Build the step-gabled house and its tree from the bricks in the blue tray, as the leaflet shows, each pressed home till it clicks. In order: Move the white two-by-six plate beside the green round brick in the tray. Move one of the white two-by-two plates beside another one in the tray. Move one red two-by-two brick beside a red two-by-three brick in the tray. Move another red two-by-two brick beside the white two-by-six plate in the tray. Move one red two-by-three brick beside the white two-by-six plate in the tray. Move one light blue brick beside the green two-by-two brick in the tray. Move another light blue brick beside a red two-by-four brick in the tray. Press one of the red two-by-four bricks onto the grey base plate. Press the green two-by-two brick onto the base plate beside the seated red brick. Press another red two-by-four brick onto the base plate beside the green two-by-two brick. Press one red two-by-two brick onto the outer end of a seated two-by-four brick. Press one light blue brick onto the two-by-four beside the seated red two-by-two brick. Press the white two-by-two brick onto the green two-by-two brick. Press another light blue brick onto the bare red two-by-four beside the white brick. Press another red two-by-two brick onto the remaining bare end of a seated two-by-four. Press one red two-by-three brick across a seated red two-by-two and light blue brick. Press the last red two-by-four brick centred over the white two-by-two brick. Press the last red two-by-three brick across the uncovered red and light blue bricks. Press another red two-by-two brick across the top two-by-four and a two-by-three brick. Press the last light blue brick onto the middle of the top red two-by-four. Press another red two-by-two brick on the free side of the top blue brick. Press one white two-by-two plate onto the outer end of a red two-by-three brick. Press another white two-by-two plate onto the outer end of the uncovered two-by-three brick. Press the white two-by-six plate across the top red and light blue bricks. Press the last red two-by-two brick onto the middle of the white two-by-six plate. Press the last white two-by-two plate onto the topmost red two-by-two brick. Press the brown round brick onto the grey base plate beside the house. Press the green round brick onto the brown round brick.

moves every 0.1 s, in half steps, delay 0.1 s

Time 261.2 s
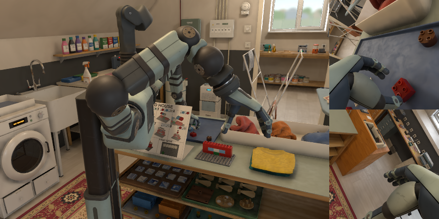C518 R549567400499600500599501489081t513490603i518589604m503590605r489590602e468539384 L543663637499600500417499445044t512489604i520433605m506432605r492466556e510550609

hold
L500502497
L499502494
hold
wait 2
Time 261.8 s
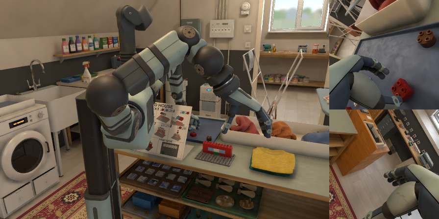C518 R549567400499600500599501489081t513490603i518589604m503590605r489590602e468539384 L543663636500600500417499445044t512489604i520433605m506432605r492466556e510550609

L496506499501502498500
L494512501501504498500
L494520501
L497526500
L496526499
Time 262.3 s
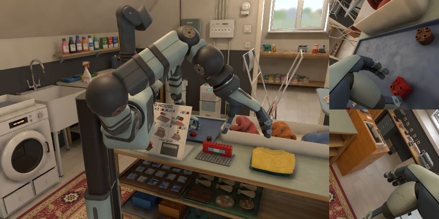C518 R549567400499600500599501489081t513490603i518589604m503590605r489590602e468539384 L543666637500600500416500446044t512489604i520433605m506432605r492466556e509553611

L498522499
L498516499
L498512499
hold
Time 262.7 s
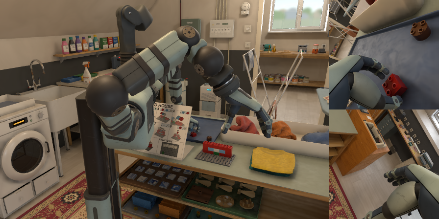C518 R549567400499600500599501489081t513490603i518589604m503590605r489590602e468539384 L543670637500600500416500446044t512489604i520433605m506432605r492466556e509557612

hold
hold
Lt500496500i500503500m500503500
Lt500495500i500505500m500504500
Lm500505500
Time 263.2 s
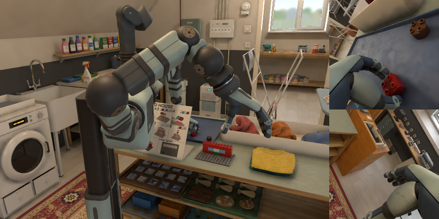C518 R549567400499600500599501489081t513490603i518589604m503590605r489590602e468539384 L543670637500600500416500446039t512487604i520435605m506435605r492466556e509557613

Lt500496500i500505500m500504500
Lt500496500i500504500m500504500
Li500504500m500504500
Lt500497500i500504500m500504500
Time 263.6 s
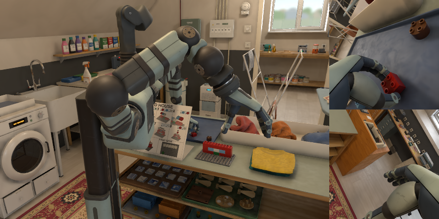C518 R549567400499600500599501489081t513490603i518589604m503590605r489590602e468539384 L543670637500600500416500446030t512483604i520440605m506440605r492466556e509557613

Lt500501500i500502500m500504500
Lt500498500m499500500
Lt501490498i500503499m499503499r500500498
Lt502482496i499506498m499505498
Lt502481495i499508498m500507497r500500497
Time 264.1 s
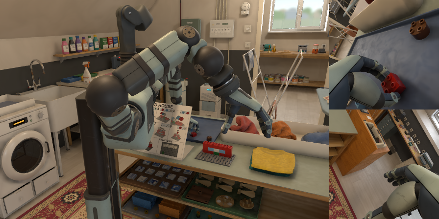C518 R549567400499600500599501489081t513490603i518589604m503590605r489590602e468539384 L543670637500600500416500446027t513481604i520441605m505441605r492466554e509557613

Li499509498m500509497
Lt501483496i499510498r500500498
Lr500500498
Lr500500498
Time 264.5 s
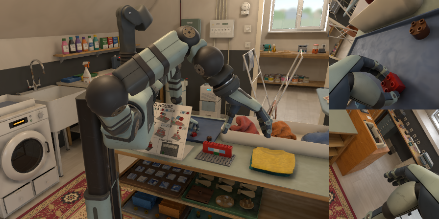C518 R549567400499600500599501489081t513490603i518589604m503590605r489590602e468539384 L543670637500600500416500446027t512481604i520442605m505442605r492466551e509557613

hold
L498496499i499509498r500500498
L498484499
L503464500500498500500e501460481
L508442499500494500500r500499498e502440470
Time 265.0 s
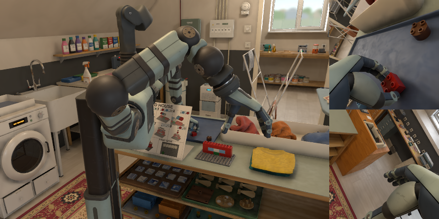C518 R549567400499600500599501489081t513490603i518589604m503590605r489590602e468539384 L543668637500600500416500446027t512481604i520442605m505442605r492466549e509553611

L524428498500488500500
L551424495500486500500
L575430488500484500500
L588444480500484500500r499499499
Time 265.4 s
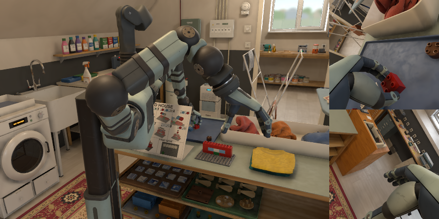C518 R549567400499600500599501489081t513490603i518589604m503590605r489590602e468539384 L553650635500600500422500438026t512481604i520442605m505442605r492465548e513540601

L590460464500484500500
L582472444500484500500
L563480422500484500500
L542486404500482500500
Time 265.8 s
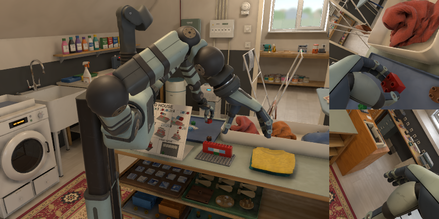C518 R549567400499600500599501489081t513490603i518589604m503590605r489590602e468539384 L570643626500600500429500430026t512481604i520442605m505442605r491464547e522536588

L517490394498482499500
L497494392498484499500
L481498393500484500500
L470504395500484500500
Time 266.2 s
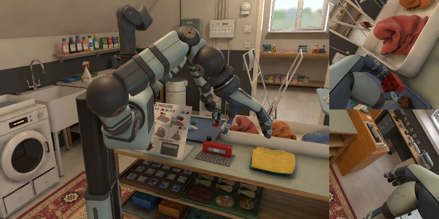C518 R549567399499600500599501489081t513490603i518589604m503590605r489590602e468539384 L573641603501600499438500421026t512481604i520442605m505442605r491464547e527532571

L464512400500484500500
L464520410500484500500
L467530427498486499500
L473540449498488499500
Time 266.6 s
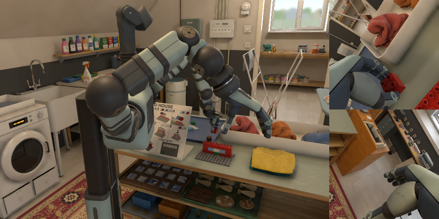C518 R549567399499600500599501489081t513490603i518589604m503590605r489590602e468539384 L565645581502600499448500414026t512481604i520442605m505442605r491464547e532533554

L482540470500490500500
L491532489500494500500
L496522499
hold
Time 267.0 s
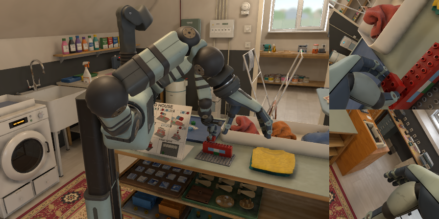C518 R549567399499600500599501489081t513490603i518589604m503590605r489590602e468539384 L562652576502600499453500412026t512481604i520442605m505442605r491464547e536539549

hold
hold
hold
hold
hold
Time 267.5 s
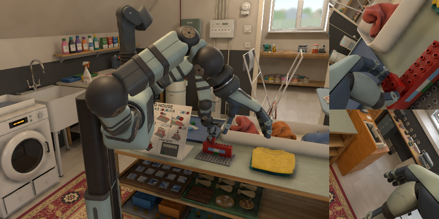C518 R549567399499600500599501489081t513490603i518589604m503590605r489590602e468539384 L562652576502600499453500412026t512481604i520442605m505442605r491464547e536539549

L498502503
L498502503t500482495m500508498
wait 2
L500506500500498500500
L498512499502498501500
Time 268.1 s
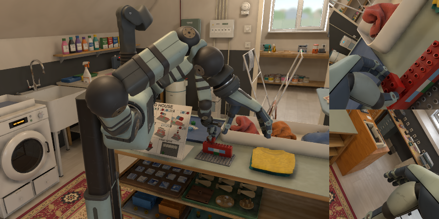C518 R549567399499600500599501489081t513490603i518589604m503590605r489590602e468539384 L562652577502600499453500412026t511481604i520442605m505441605r491464547e536540549

L498514499
L497514500
hold
Lt503483496
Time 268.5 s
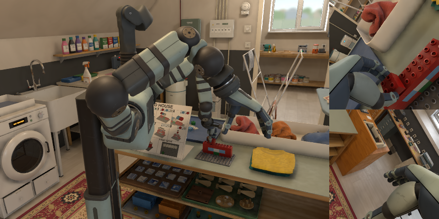C518 R549567399499600500599501489081t513490603i518589604m503590605r489590602e468539384 L562654576501600500453501412026t511481604i520442605m505441605r491464547e538542548

L499504502
L499504502
Lt503479494i499511497m500510496
L499510502t503473491i498514496m499513495
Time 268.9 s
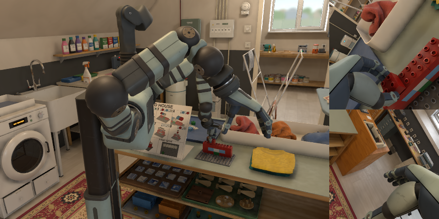C518 R549567399499600500599501489081t513490603i518589604m503590605r489590602e468539384 L562654576501600500453501412026t512481604i520442605m505442605r491464547e538542548

L497516500t503472490
L497518500t503471489i498515495m499514495
L497522500500500500500
hold
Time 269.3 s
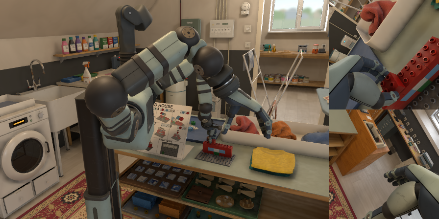C518 R549567399499600500599501489081t513490603i518589604m503590605r489590602e468539384 L562655576502600501453501412025t512480604i519442605m505442605r491464547e539544548

L497516500i499515496
L499510502
L499504502
L499504502
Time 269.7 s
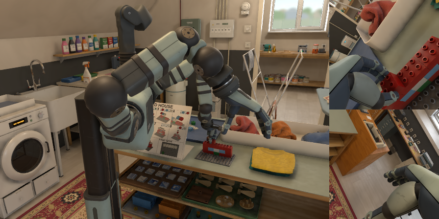C518 R549567399499600500599501489081t513490603i518589604m503590605r489590602e468539384 L562655576502600501453501412026t512480604i519442605m505442605r491464547e539543548

hold
hold
L499504502t502478493i499512497m500511496
L499502502t501492499i500504499m500504499
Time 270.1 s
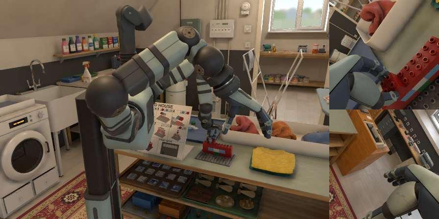C518 R549567399499600500599501489081t513490603i518589604m503590605r489590602e468539384 L562655576501600501453501412026t512481604i520442605m505442605r491464547e539543548

Lt500501500i500499500m499500500
L499500502m500499500
Li500499500
L498498503t500500499i500499500m500499500
L498490503t500502500i500497500m500497500
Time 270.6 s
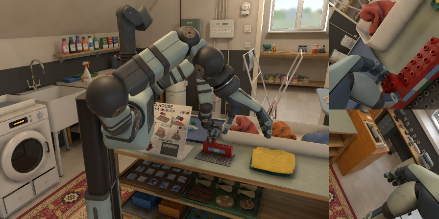C518 R549567399499600500599501489081t513490603i518589604m503590605r489590602e468539384 L563655576501600500453501412030t512483604i520440605m505440605r491464547e538543548

L499478504500498500500t500507500i500494500m500493500r500501502
L505468521500488500500t501508500i500493500m500493500r500501504
L511464543500478500500t501505500r501501504
L513474568500470500500t501501500r501501505
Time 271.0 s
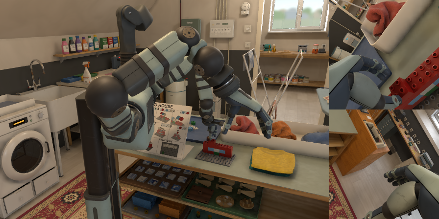C518 R549567399499600500599501489081t513490603i518589604m503590605r489590602e468539384 L564648580501600501461501408044t512490604i520433605m505433605r491465550e535537551

L509490587500464500500r500501504
L500500596500462500500r500501504
L492502597502462501500
L483502596502462501500
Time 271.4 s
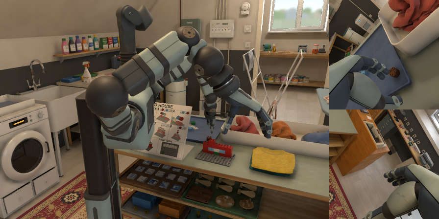C518 R549567399499600500599501489081t513490603i518589604m503590605r489590602e468539384 L565646600501600501488501401044t513489604i520433605m505432605r492466555e535538562

L477502594500464500500
L472500591500464500500
L467500590500462500500
L465502590500462500500
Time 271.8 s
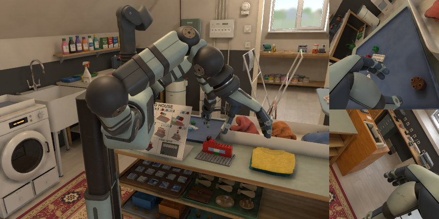C518 R549567399499600500599501489081t513490603i518589604m503590605r489590602e468539384 L558646622500600500519500402044t513489604i520433605m505432605r492466555e534541573

L463504589500464500500
L461506588500464500500
L458510586502462501500
L456514584502462501500
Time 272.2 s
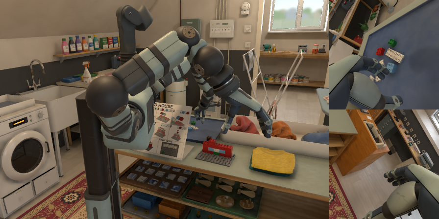C518 R549567400499600500599501489081t513490603i518589604m503590605r489590602e468539384 L551647639500600500543500410044t513489604i520433605m505432605r492466555e532547584

L456520582500464500500
L457530577501464498500
L459542567501466498500
L469548549500470500500
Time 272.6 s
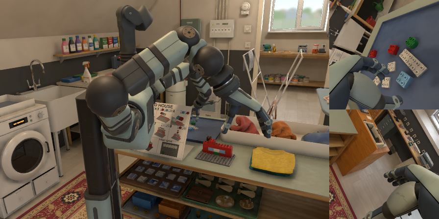C518 R549567400499600500599501489081t513490603i518589604m503590605r489590602e468539384 L542654656500600500565500424044t513489604i520433605m505432605r492466555e530558595

L479548532500476500500
L489538515502482501500
L495528504502488501500
L497514500
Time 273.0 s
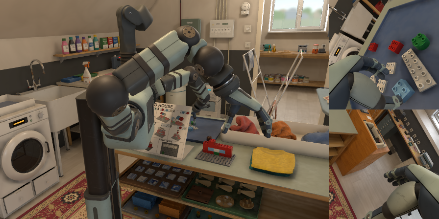C518 R549567400499600500599501489081t513490603i518589604m503590605r489590602e468539384 L539662660499600500576501435044t513489604i520433605m505432605r492466555e531570598

hold
hold
hold
hold
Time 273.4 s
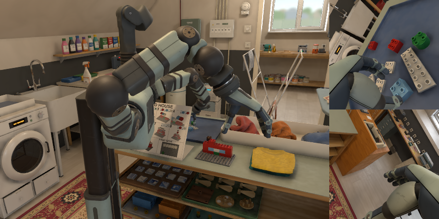C518 R549567400499600500599501489081t513490603i518589604m503590605r489590602e468539384 L539662660499600500576501435044t513489604i520433605m505432605r492466555e531570598

L500502497
L501502496
hold
hold
hold
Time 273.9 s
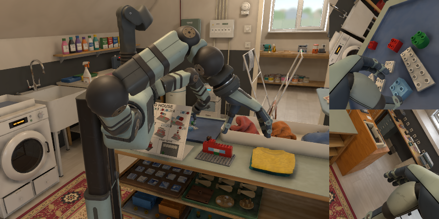C518 R549567400499600500599501489081t513490603i518589604m503590605r489590602e468539384 L540663660499600500576501435044t513489604i520433605m505432605r492466555e531570598

L496506499500500497500
L492512497
L494520495
L497526498
L497524500
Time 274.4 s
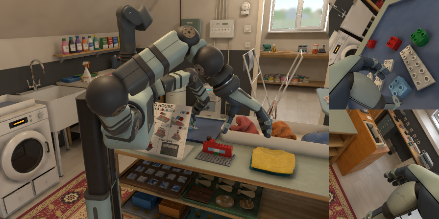C518 R549567400499600500599501489081t513490603i518589604m503590605r489590602e468539384 L539666659500600500576500435044t513489604i520433605m505432605r492466555e531572598

L497522500
L498516499
L498510499
hold
